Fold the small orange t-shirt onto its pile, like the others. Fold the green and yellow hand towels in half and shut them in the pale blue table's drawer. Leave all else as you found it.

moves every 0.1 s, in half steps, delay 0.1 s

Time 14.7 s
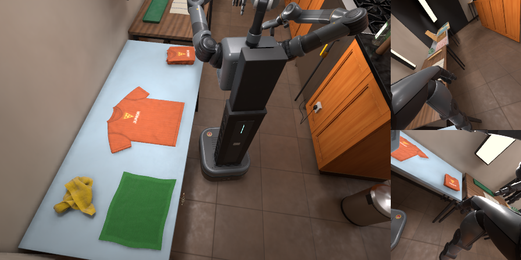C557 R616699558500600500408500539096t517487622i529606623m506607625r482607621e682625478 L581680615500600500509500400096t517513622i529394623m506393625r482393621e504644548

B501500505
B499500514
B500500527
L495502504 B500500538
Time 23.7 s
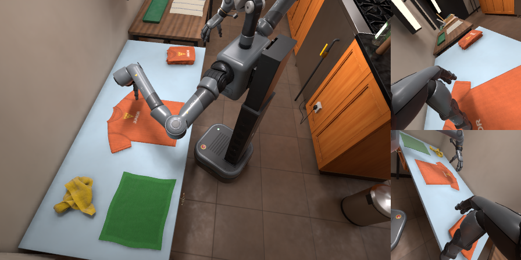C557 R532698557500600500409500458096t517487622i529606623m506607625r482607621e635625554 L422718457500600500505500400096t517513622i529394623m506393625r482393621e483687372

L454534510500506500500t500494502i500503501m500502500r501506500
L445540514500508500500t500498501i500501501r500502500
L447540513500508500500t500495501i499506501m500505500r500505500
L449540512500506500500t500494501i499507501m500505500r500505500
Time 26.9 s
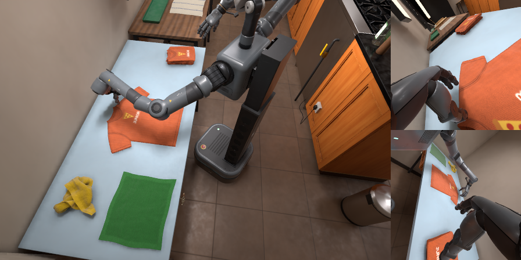C557 R523689557463592516442490419096t517487622i529606623m506607625r482607621e638634561 L388745465500600500488500401062t517493623i527414625m506414625r484413621e462697403

R474468489525458531500
R472466485527454534500e495528526
R469464482530452537500e490528530
R468462479533452538500e486524529
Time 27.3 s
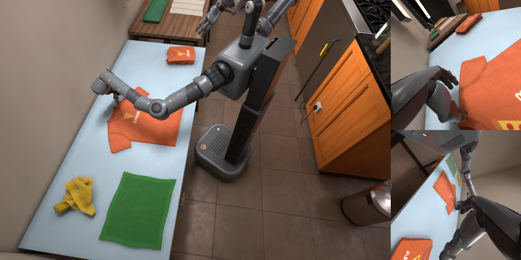C557 R516681553436575516475499403096t517487622i529606623m506607625r482607621e637640566 L388745465500600500488500401062t517493623i527414625m506414625r484413621e462697403

R466458475535450540500e482518529
R466456469537448543500e478518531
R467454462538446547500e473516530
R468452453541444548500e469512530
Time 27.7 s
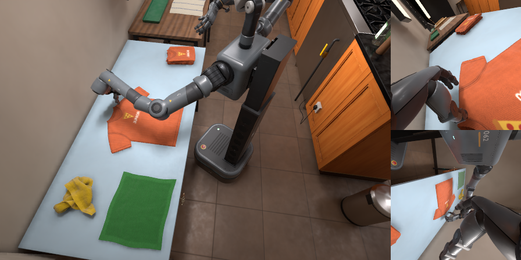C557 R508671547414551506506520402096t517487622i529606623m506607625r482607621e632644573 L388744465500600499488499401062t517493623i527414625m506414625r484413621e462697403

R470458443544438549500e458510534
R473478427548432543500e439502540
R476518419549434525500e419492544
R484562422550442501500e398484541
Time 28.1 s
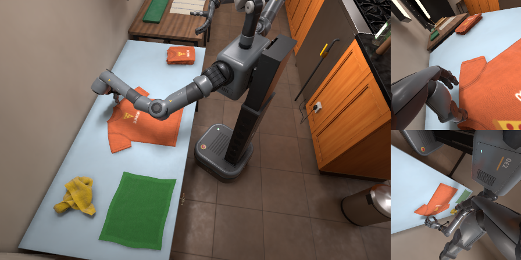C557 R502664532407524474536558427096t517487622i529606623m506607625r482607621e618644582 L388744465500600499488499401062t517493623i527414625m506414625r484413621e462697403

R489588435549456487500e389480530 L499502498
R486584439538466482500e385478521
R474550415501482480500e385490514
R460498391452504476500e399514513
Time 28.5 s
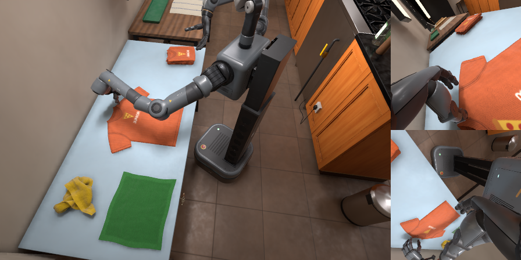C557 R498682516421542455560570462096t517487622i529606623m506607625r482607621e593641587 L388745465500600499488499401062t517493623i527414625m506414625r484413621e462697403

R448458398421524471500e425534513
R438440426414538468500e444546512
R428442456417542465500e453554511
R420454478418546458500e456562509
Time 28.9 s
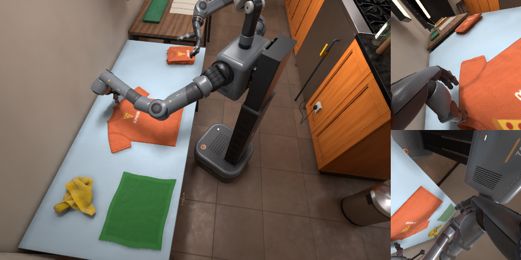C557 R486673496421533449559524423096t517487622i529606623m506607625r482607621e578649589 L388745465500600499488499401062t517493623i527414625m506414625r484413621e462697403

R415474498422548452500e462566507
R416496510428546445500e465570504
R420520520434544438500e468572500
R426542526439542434500e473572498 Le498500501
